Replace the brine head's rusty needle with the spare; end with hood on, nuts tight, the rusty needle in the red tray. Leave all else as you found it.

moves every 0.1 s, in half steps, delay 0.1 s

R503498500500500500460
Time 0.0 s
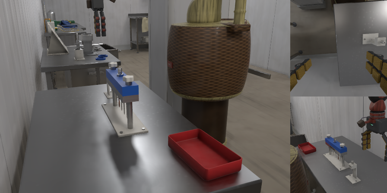C519 R443534586500600500530500405132e511384584

R508498483500516500460
R515500457500538500460
R524500428500562500500
R532500408500580500500
R534500396499590501460
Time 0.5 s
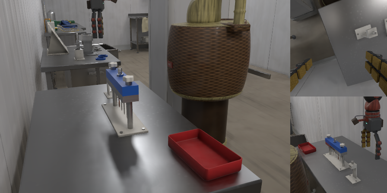C519 R446535578500600500504500400129e512384580

R532502395499594501460
R532502395497594500460
R533502398497594500460
R533502398497594500460
R533502398497594500460
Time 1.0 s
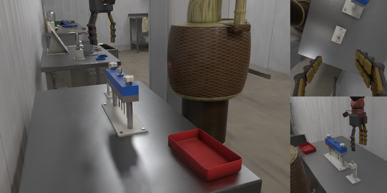C519 R455536547500600501421500438083e516383567

R534502396497594500500
R533502398497594500500
R533502398497594500500
R531502399497594500500
R528502412497582500500
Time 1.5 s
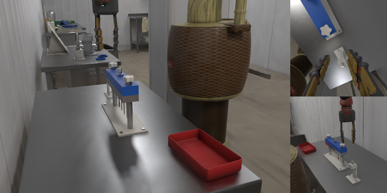C519 R464538519500600501402500520048e519384553

R522500431497566500500
R515498460497542500500
R506496484497518500500
hold
hold
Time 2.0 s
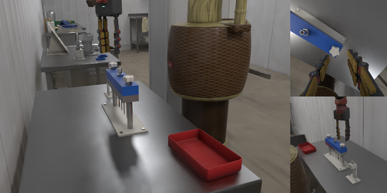C519 R468538506500600501419499558048e521386545

hold
hold
hold
R502494504
R503494505
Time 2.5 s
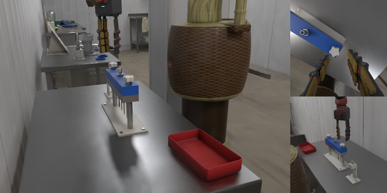C519 R468538506500600500419500558048e521386545

hold
hold
hold
R505514494
R511530485
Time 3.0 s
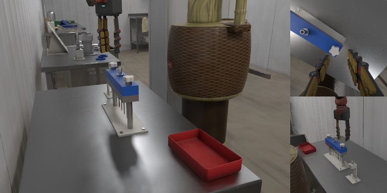C519 R468538506500600500419500558048e521386546

R511544485
R507548490500500500474
R505544497
R501534501
R502516504
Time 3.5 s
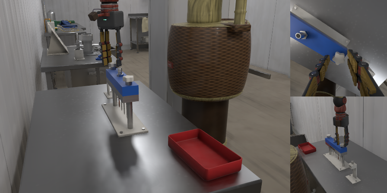C519 R470550503501600501419500558048e516393539

hold
hold
R501496501
hold
hold
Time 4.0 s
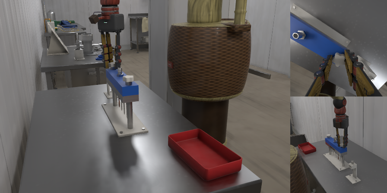C519 R470552503500600501419500558032e515394539

R500496503500454500500
R500496503500408500500
R500496503500390500500
R499496501500390500500
R499496501500390500500
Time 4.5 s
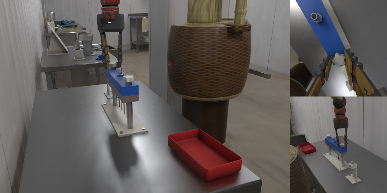C519 R470552503500600500400500499032e515394539

R499496501500388500500
R499496501500388500500
R499496501500388500500
R500496500500390500500
R500496500500390500500
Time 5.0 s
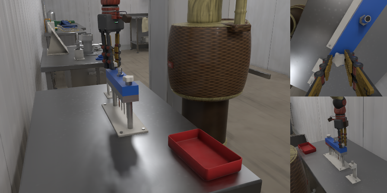C519 R470552503500600500449500414032e515394539

R499496499500388500500
R499496499500388500500
R500496500500390500500
R500496500500390500500
R501496499500388500500
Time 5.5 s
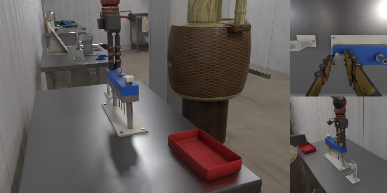C519 R470552503500600500546500411032e515394539

R501496499501388501500
R501496499501390501500
R501496499501390501500
R501496499501388501500
R501496499501388501500
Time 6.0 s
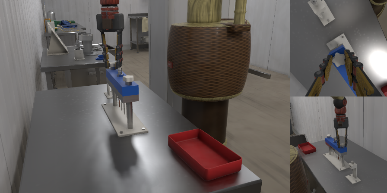C519 R469552503500600500600500493032e515394539

R503496500501390501500
R503496500500390500500
R503496500499388501500
R503496500499388501500
R501496501500390500500
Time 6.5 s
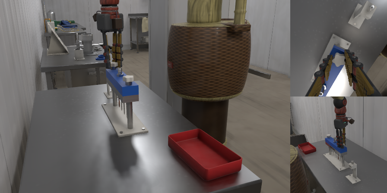C519 R469552503500600500558500581032e515394539

R501496501500390500500
R501496501499388501500
R501496501500396500510
R501496501500434500500
hold
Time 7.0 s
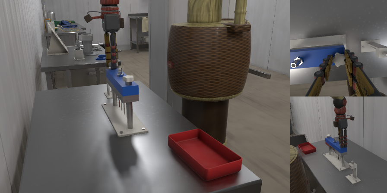C519 R470552503500600500467500594032e516394539

hold
hold
hold
R502496504500508500500
R502496504499546501500
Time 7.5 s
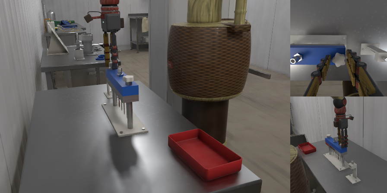C519 R469552503500600500463500593042e516394539

R500496503499588501500
R503498503500610500500
R501498501500612500500
R501498501500612500500
R500496503499614501500
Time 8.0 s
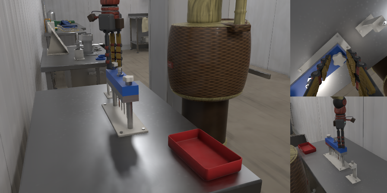C519 R470552503500600500535500593042e516394539

R502496504499614501500
R502496504500614500500
R503496503499614499500
R501498501499614499500
R500498503500614500500
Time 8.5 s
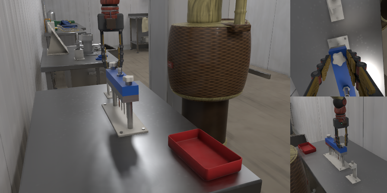C519 R469552503500600500599500516042e516394539

R502498504500614500500
R503496503500612500500
R503496503500612500500
R501496501500614500500
R500496503500614500500
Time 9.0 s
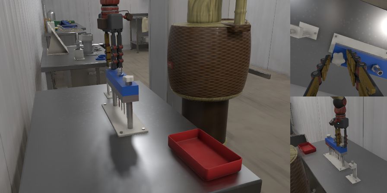C519 R469552503500600500563500423042e516395539

R502496504500614500500
R502498504500614500500
R503498503499614501500
R503496503499612501500
R503496503500612500500
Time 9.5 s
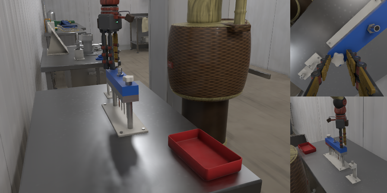C519 R469552503500600500455500411042e516395539

R500496503500614500500
R500496503500614500500
R501496501499606501500
R501496501499566501500
R503496503500524500500
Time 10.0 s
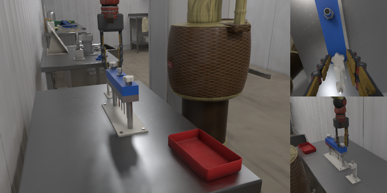C519 R469552503500600500401500489042e516395540

R502496504500504500500
R500498503500500500486
Re484496491
hold
hold
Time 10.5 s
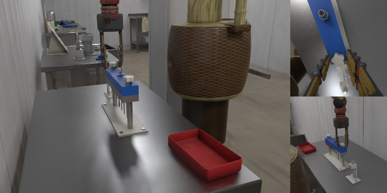C519 R469552503500600501400500493042e516394539

hold
R503496503
hold
hold
R500496503499492501500
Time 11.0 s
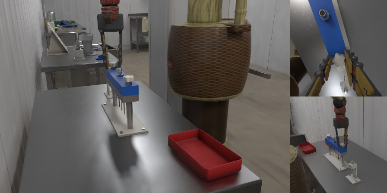C519 R470552503500600501400500493032e515394539

R500496503499454501500
R499496501500412500500
R499496501500390500500
R499496501500386500500
R499496501500384500500
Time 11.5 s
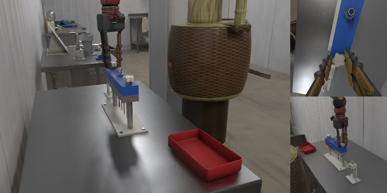C519 R470552503500600501424500435032e515394539

R499496501500384500500
R497496500500384500500
R497496500500386500500
R499496499500386500500
R499496499500384500500
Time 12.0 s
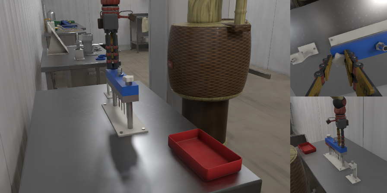C519 R470552503500600500518500402032e516394539

R499496499500384500500
R499496499500384500500
R500494497500384500500
R500494497500386500500
R501494499500386500500
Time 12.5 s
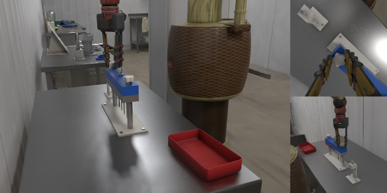C519 R469552504500600501594500467032e516394539

R501494499497384500500
R501494499499384499500
R501494499500384500500
R503494500500384500500
R503494500500386500500
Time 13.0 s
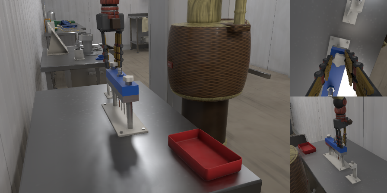C519 R469552503500600500576500565032e516394539

R503494500500386500500
R503494500500384500510
R503494500500384500500
R503494503500392500500
R503494503500432500500
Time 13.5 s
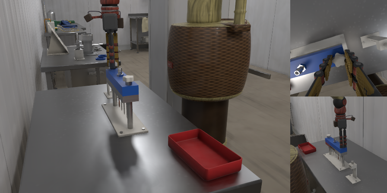C519 R469552503500600500482500598032e516394539

R503496503500474500500
hold
R500498503
hold
hold
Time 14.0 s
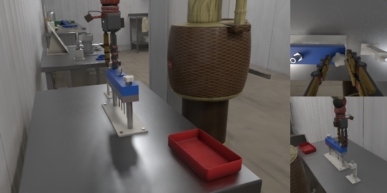C519 R469551503500600500462500593042e516394540

hold
R503496503500546500500
R501496501500592500500
R501496501500612500500
R500496503500614500500
R502498504500614500500
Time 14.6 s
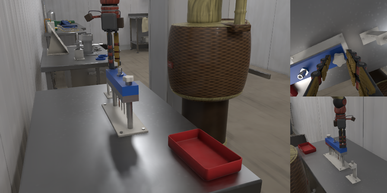C519 R469551503500600500515500599042e516394539

R502498504500614500500
R503496503499614501500
R501496501499614501500
R503496503500614500500
R500496503500614500500
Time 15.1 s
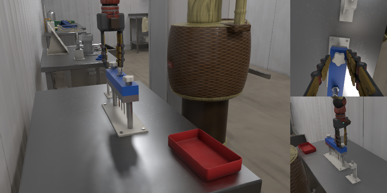C519 R469551503500600500589500545042e516394540

R500496503500612500500
R502498504499612499500
R502498504500614500500
R502496504500614500500
R501496501499614501500
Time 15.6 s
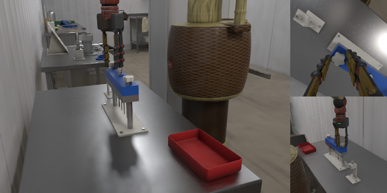C519 R469552503500600500578500437042e516395540

R501496501499614501500
R503496503500612500500
R501496501500612500500
R500496503500614500500
R500496503500614500500
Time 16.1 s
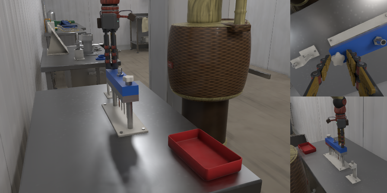C519 R470551503500600500485500401042e516395540

R502496504499614501500
R503498503499614501500
R503496503500614500500
R501496501499606499500
R500496503499566501500
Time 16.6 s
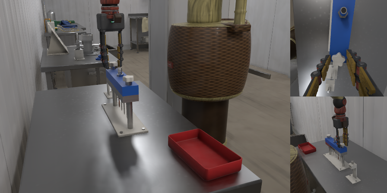C519 R470551503500600501407500464042e516395540

R502498504499524501500
R503496503500504500500
R501496501500500500486
hold
hold
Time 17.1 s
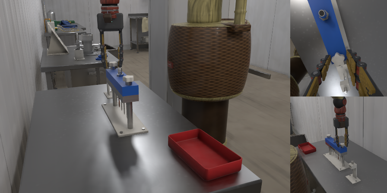C519 R469551503500600500400500494042e516395540

hold
hold
hold
hold
hold
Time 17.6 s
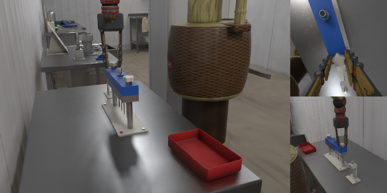C519 R470551503500600500400500493033e516395540

R500496503500492500500
R500496503500454500500
R500496503500412500500
R500496503500390500500
R499496501500384500500
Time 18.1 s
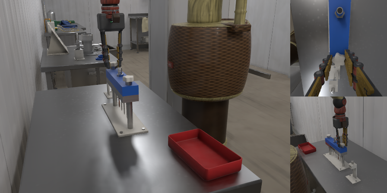C519 R470551503500600500412500453033e516395540

R499496501500384500500
R499496501500384500500
R497496500500386500500
R497496500500386500500
R497496500500384500500
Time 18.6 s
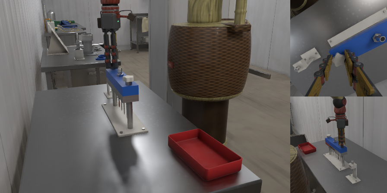C519 R470551503500600500497500400033e516395540

R499496499500384500500
R499496499499384501500
R499496499499384501500
R499496499499386501500
R500496497499386501500
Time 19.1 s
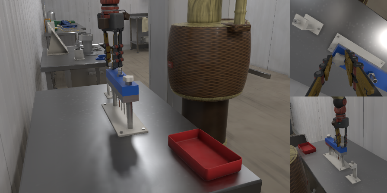C519 R470551504500600501585500448033e516395540

R500496497499384501500
R501496499500384500500
R501496499500384500500
R501496499499384499500
R501496499499384499500
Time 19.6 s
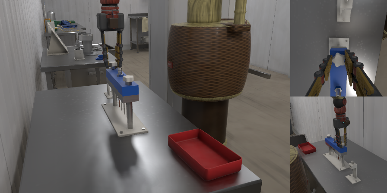C519 R469551503500600501588500548033e517395540

R503496500500386500500
R503496500500386500500
R503496500500384500500
R503496500500384500500
R504496501500392500510
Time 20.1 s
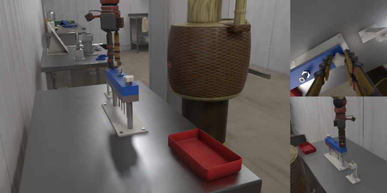C519 R469551503500600500503500600033e517395540

R503496503500432500509
R503496503500474500500
hold
hold
Re478498486
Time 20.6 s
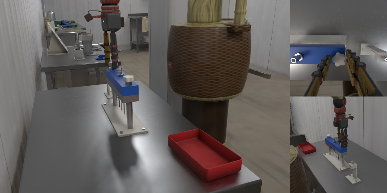C519 R470551503500600500463500593042e517394540

R500498503500508500500
R500498503500546500500
R501496501500588500500
R503496503500608500500
R503496503500612500500
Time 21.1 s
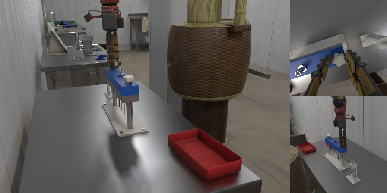C519 R469551503500600500505500600042e516394539

R500496503499614501500
R500496503499614501500
R500498503500614500500
R501498501500614500500
R501496501500614500500
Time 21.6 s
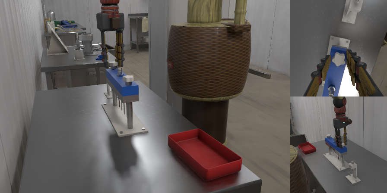C519 R469551503500600500584500555042e516394540

R503496503500614500500
R502496504499614501500
R502496504499612501500
R500496503499612499500
R500498503499614499500
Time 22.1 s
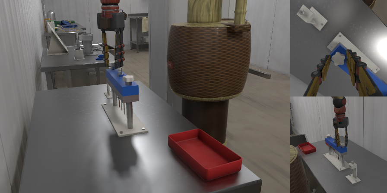C519 R470551503499600500589501455042e516394540

R500498503500614500500
R503496503500614500500
R503496503500614500500
R503496503500614500500
R503498503500612500500
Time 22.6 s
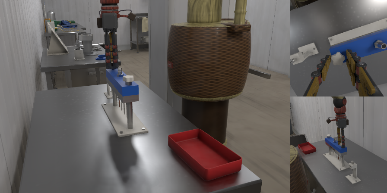C519 R469551503500600500505500400042e516394540

R503498503500612500500
R502496504500614500500
R500496503499614501486
R501496501499614501500
R503496503500606500500
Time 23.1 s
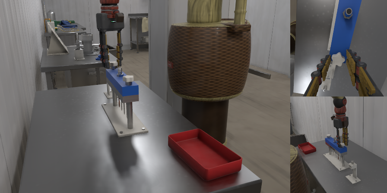C519 R469551503500600500411500454042e516394540

R501496501500566500500
R500496503500524500500
hold
R500496503499500501500
hold
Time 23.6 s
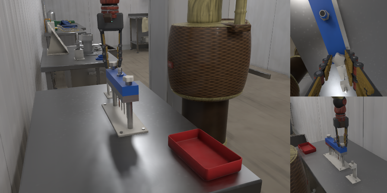C519 R470551503500600501400500493033e516394540

hold
R500496503500454500500
R500496503500406500500
R500496503499386501500
R499496501500386500500
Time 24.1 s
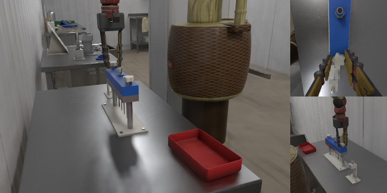C519 R470551503500600500412500452033e516394540

R499496501500384500500
R499496501499384501500
R499496501500384500500
R497496500500384500500
R497496500500384500500
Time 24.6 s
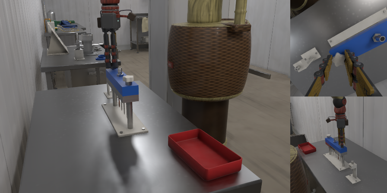C519 R470551503500600501497501400033e516394540

R499496499499384501500
R499496499499384501500
R499496499500386500500
R499496499500386500500
R500496497499384501500
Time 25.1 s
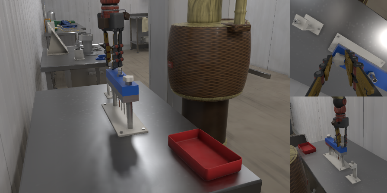C519 R470551504500600501579500439033e516394540

R501496499497384500500
R501496499499384499500
R501496499500384500500
R501496499500384500500
R503496500500384500500
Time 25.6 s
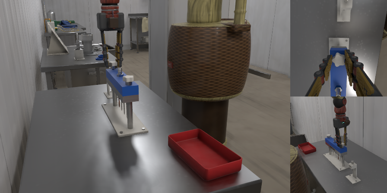C519 R469551503500600500588500547033e517394540

R503496500500384500500
R503496500500384500500
R503496500500384500500
R503496500500384500500
R501496501500392500510
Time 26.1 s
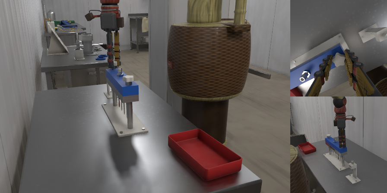C519 R469551503500600500513500599033e517394540

R503496503500432500509
R503496503500474500500
hold
hold
hold
